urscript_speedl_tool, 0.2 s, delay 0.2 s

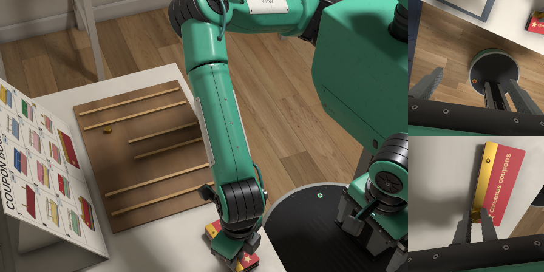R 63 1014 561, 0 100 0, 60 0 80, 16. L 282 826 492, 0 100 0, -55 0 84, 110. Base. Camera 1059, 0 75 66, 100 0 0

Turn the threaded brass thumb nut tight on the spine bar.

speedl(in_tool([0.000, 0.001, 0.000, 0.00, 0.00, 0.00]), a=5) # right
rq_move(255) # right
speedl(in_tool([0.000, 0.000, 0.000, 0.00, 0.00, 0.00]), a=5) # left
rq_move(0) # left
set_base([0.000, 0.000, 0.00])
